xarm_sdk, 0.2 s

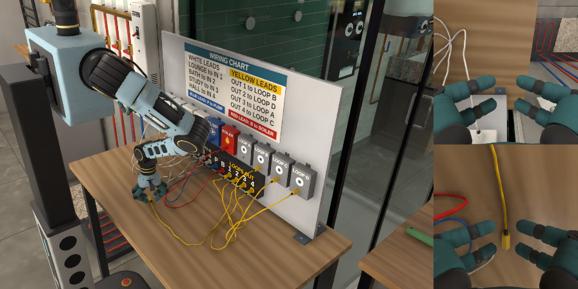R 221 -77 21, -1 -3 -100, -94 34 0, 24, tips 19 -20 109, 19 20 109, -19 21 109, -19 -21 109. L 360 341 204, 4 0 -100, 0 100 0, 24, tips 19 20 109, 19 -20 109, -19 -20 109, -19 20 109. Base. Camera -268 -1089 884, 55 68 -49, 78 -62 1
right.set_servo_cartesian([220.7, -77.1, 20.7, 179.9, -1.6, -109.7])
right.set_gripper_position(180)
right.move_thumb(18.6, -19.6, 108.5)
right.move_index(18.6, 20.2, 109.0)
right.move_middle(-18.6, 20.6, 109.3)
right.move_ring(-18.6, -20.5, 109.3)
left.set_servo_cartesian([360.3, 340.7, 203.5, -179.8, 2.4, 179.9])
left.set_gripper_position(181)
left.move_thumb(18.5, 20.0, 109.5)
left.move_index(18.6, -19.9, 109.3)
left.move_middle(-18.6, -20.0, 109.2)
left.move_ring(-18.6, 19.7, 109.2)
base.move(0.0, 0.0, 0.0)

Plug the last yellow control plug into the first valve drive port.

right.set_servo_cartesian([221.6, -77.1, -3.6, 180.1, -1.0, -110.1])
right.set_gripper_position(178)
right.move_thumb(18.6, -20.0, 109.0)
right.move_index(18.6, 20.5, 109.1)
right.move_middle(-18.6, 20.7, 109.5)
right.move_ring(-18.6, -21.1, 109.5)
left.set_servo_cartesian([360.3, 340.5, 203.5, -179.9, 2.4, 179.9])
left.move_thumb(18.5, 19.9, 109.4)
left.move_index(18.6, -20.7, 109.4)
left.move_middle(-18.6, -19.7, 109.1)
left.move_ring(-18.6, 19.6, 109.3)
